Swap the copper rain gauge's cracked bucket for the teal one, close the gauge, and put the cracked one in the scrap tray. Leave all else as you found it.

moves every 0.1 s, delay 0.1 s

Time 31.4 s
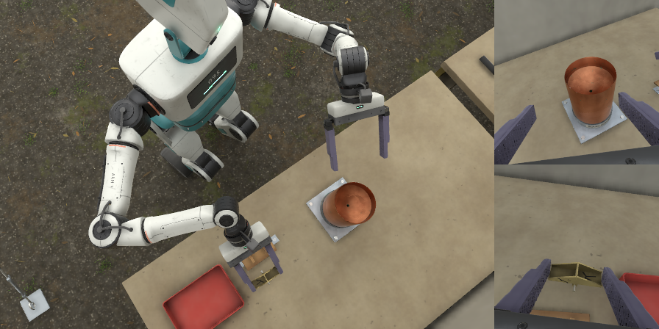C576 R512751227538566435414500450080e412718262 L578717306519562423403500477128e575731408

R454499482501503500500 L504495512
R459499484500503501500 L502498505
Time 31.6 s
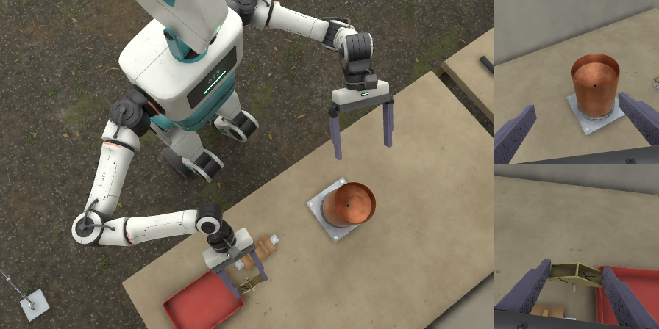C576 R501750223537566434413500451080e402718264 L580715312518562424403500477128e575731411

R467499486
R477499490500502500500
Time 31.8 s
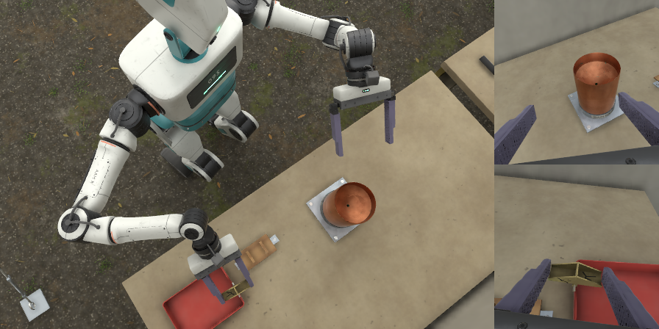C576 R491750219535566434412500453080e393719267 L580714313518562424403500477128e576731411

R487499495
R495500498
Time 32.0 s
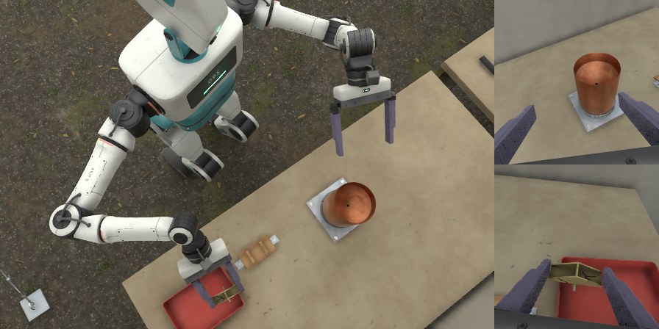C576 R486750217534566433411500454080e389719269 L580714313518562424403500477128e576731411

hold
hold
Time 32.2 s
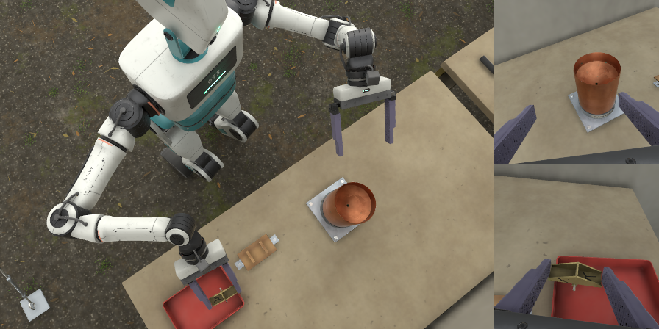C576 R484750217534566433411500455080e388719270 L580714313518562424403500477128e576731411

hold
hold
R494500498
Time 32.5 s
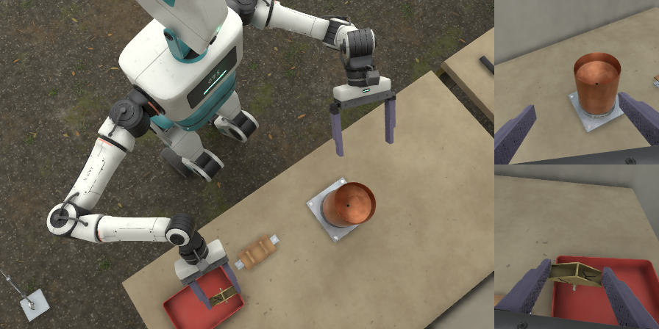C576 R484750217534566433411500455080e388719269 L581714313518562424403500477128e576731411

R486501495
R476502493
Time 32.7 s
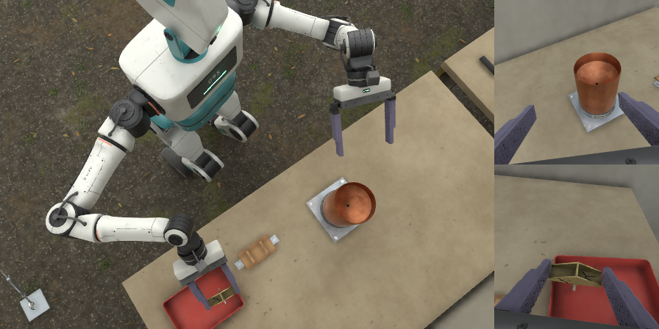C576 R482750216534566433411500455080e387719270 L581715313518562424403500477128e576731411

R472504491
R476513492
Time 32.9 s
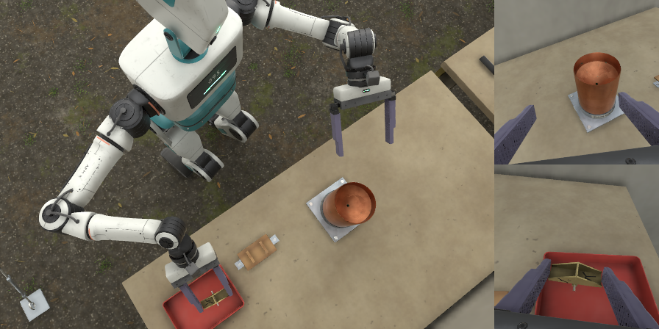C576 R477751214534566433411500455080e382719272 L580714313518562424403500477128e576731411

R483522495
R491525498
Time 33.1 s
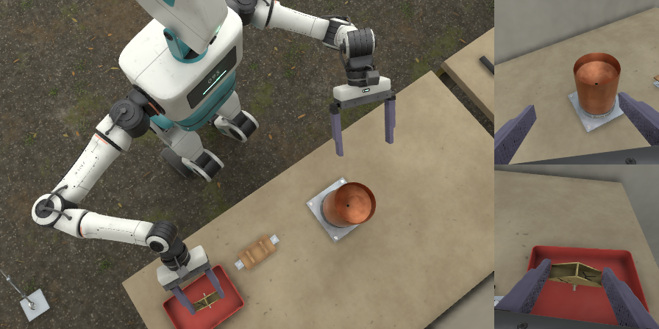C576 R472754213534566433411500455080e377719276 L580714313518562424403500477128e576731411

R497523499
R500519500
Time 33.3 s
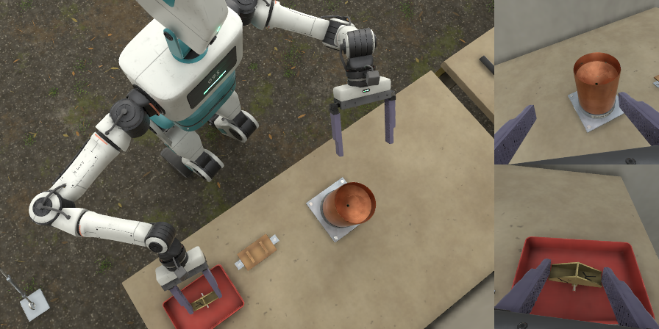C576 R470760213534566433411500455080e375720277 L580714313518562424403500477128e576731411

R500513500
R500507500
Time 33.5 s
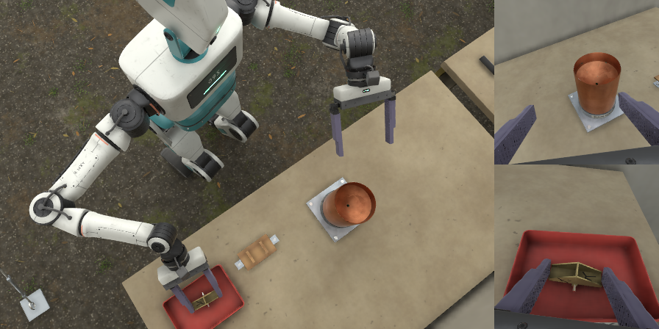C576 R470764212534566433411500455080e375720277 L581715313518562424403500477128e576731411

hold
hold
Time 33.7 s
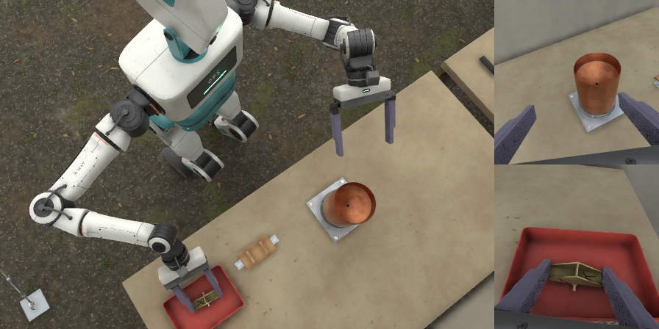C576 R470765212534566433411500455080e375720277 L580714313518562424403500477128e576731411

R500500500500500500520
hold
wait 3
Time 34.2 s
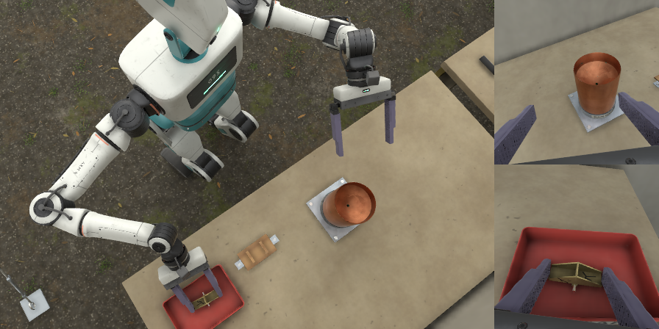C576 R470765212534566433411500455085e375720277 L580714313518562424403500477128e576731411

hold
R500498501
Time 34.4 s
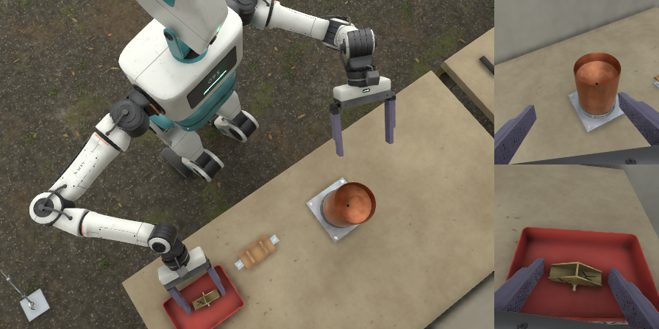C576 R470765212534566433411500455100e375720277 L580714313518562424403500477128e576731411

R499492503
R497485505
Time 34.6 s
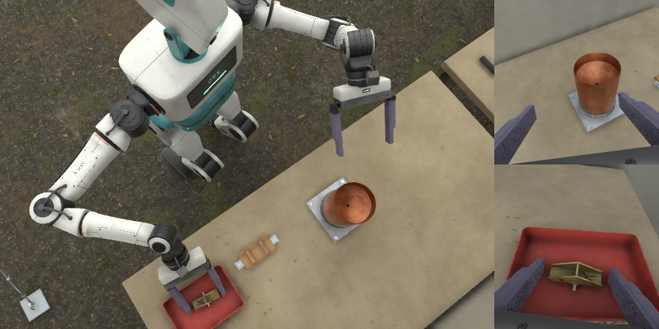C576 R470764213534566433411500455100e375720277 L580714313518562424403500477128e576731411

R495476509
R493469513
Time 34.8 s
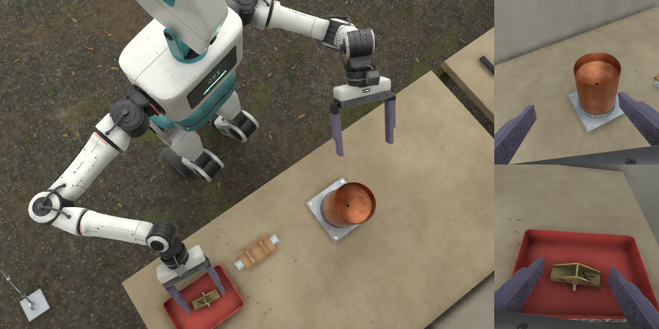C576 R470761214534566433411500455100e374720278 L581715313518562424403500477128e576731411

R491465517
R489464520
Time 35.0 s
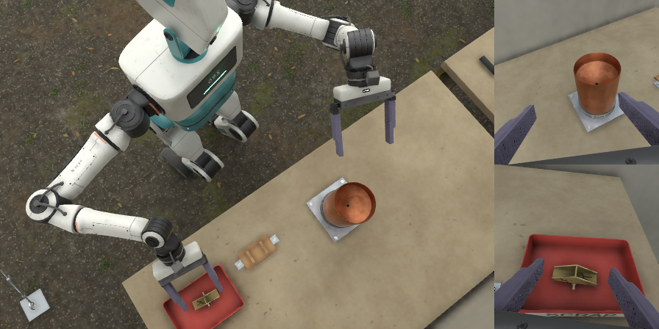C576 R468754217534566433411500455100e373719279 L580715313518562424403500477128e576731411

R489466521
R490471519
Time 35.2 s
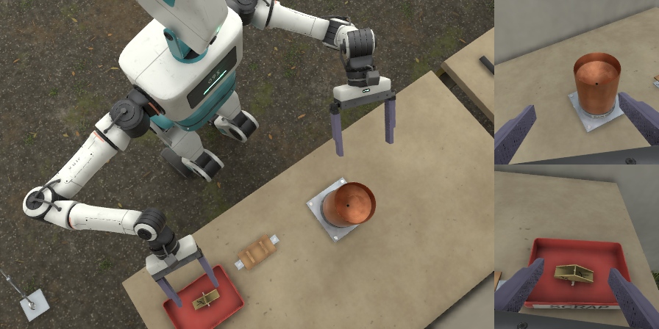C576 R466746221534566433411500455100e371719280 L580714313518562424403500477128e576731411

R493480514
R495487509
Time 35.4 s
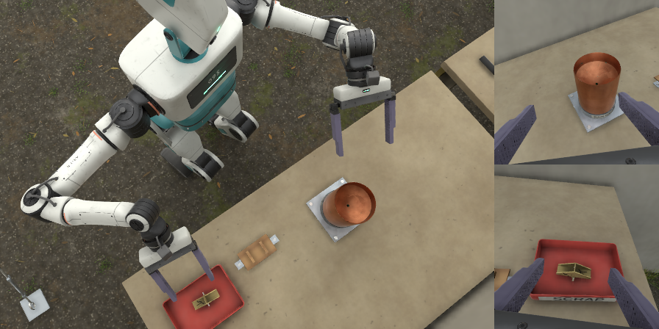C576 R464739226534566433411500455100e370719281 L580714313518562424403500477128e576731411

R497493504
hold
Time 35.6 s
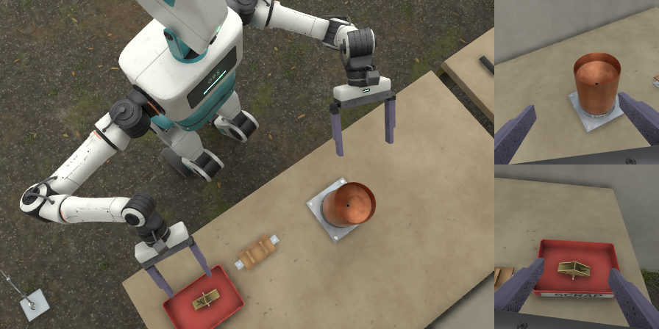C576 R463736228534566433411500455100e370718282 L581715313518562424403500477128e576731411

hold
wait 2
R501501499
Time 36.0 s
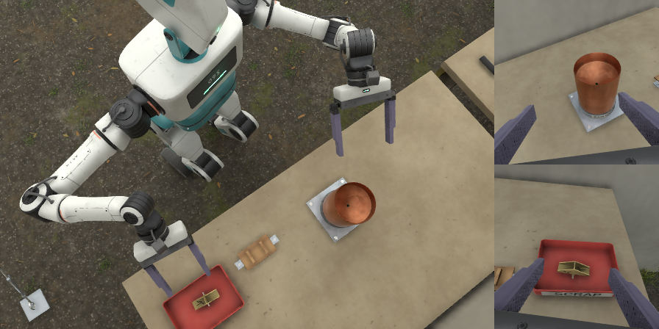C576 R462736228534566433411500455100e370718282 L580714313518562424403500477128e576731411

hold
hold
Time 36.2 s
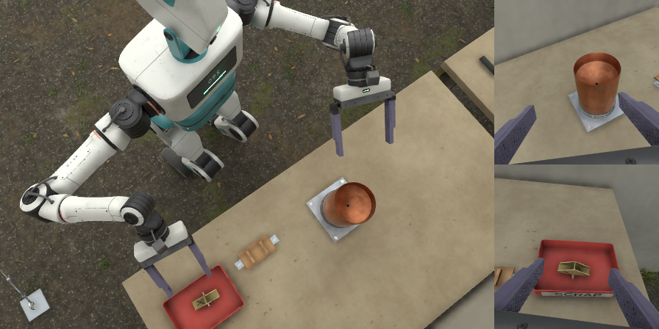C576 R463736228534566433411500455100e370718282 L580714313518562424403500477128e576731411

hold
hold
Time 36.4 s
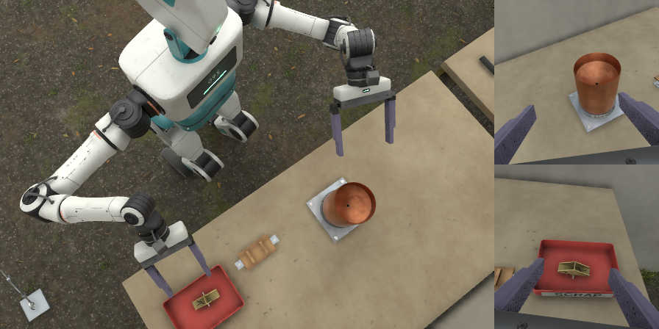C576 R463736228534566433411500455100e370718281 L580714313518562424403500477128e576731411

hold
hold
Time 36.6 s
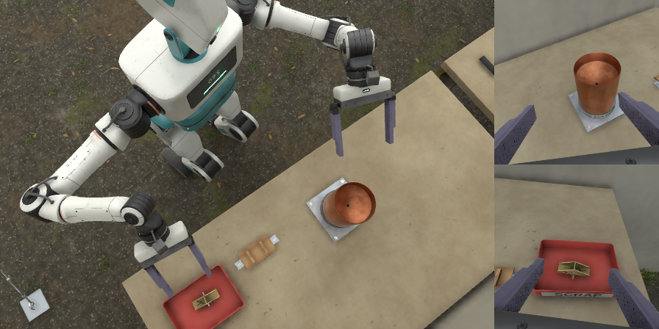C576 R463736228534566433411500455100e370718281 L580714313518562424403500477128e576731411

hold
hold
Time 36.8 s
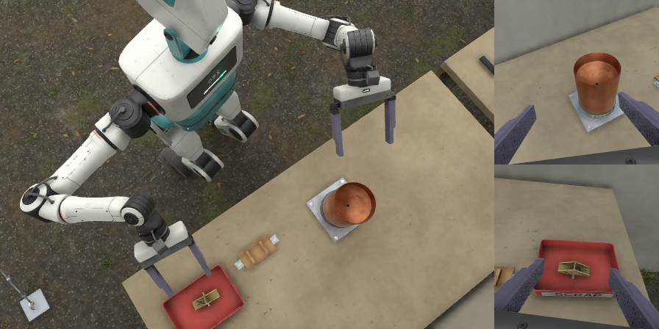C576 R463736228534566433411500455100e370718281 L580714313518562424403500477128e576731411

hold
hold
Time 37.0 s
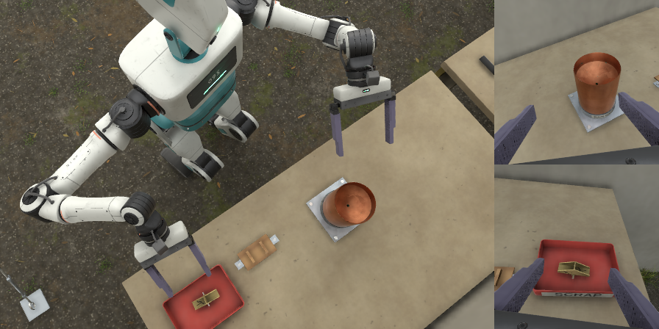C576 R463736228534566433411500455100e370718281 L580714313518562424403500477128e576731411

done
